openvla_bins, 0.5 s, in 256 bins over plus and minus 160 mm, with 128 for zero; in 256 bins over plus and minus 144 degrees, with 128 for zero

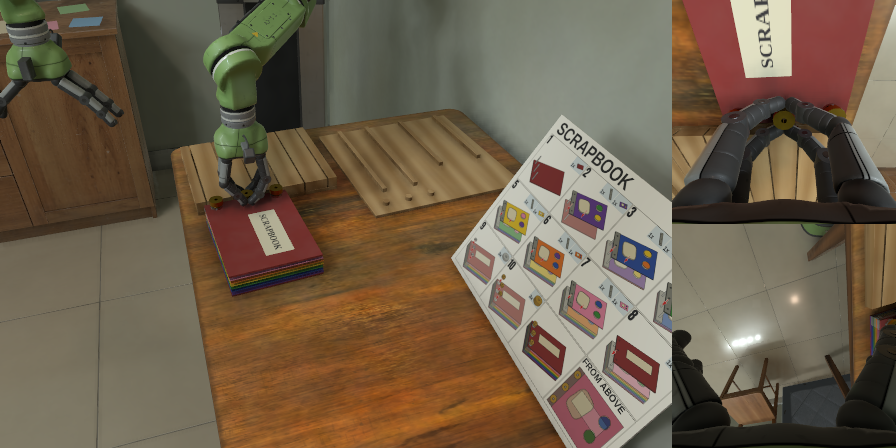R -490 -175 1011, 0 81 59, 100 -2 3, 126, tips 18 -100 127, 18 103 129, -18 101 129, -18 -103 128. L -170 -58 1084, 0 81 59, -96 17 -24, 0, tips 18 8 147, 18 -6 148, -18 -7 147, -18 7 147. Base. Camera 654, 0 -81 -59

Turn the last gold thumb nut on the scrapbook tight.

128 128 128 128 128 128 255 128 128 128 128 128 128 128 128 128 128 128 128 128 128 128 128 146 141 0 128 125 126 128 135 125 128 134 125 128 123 125 128 128 128
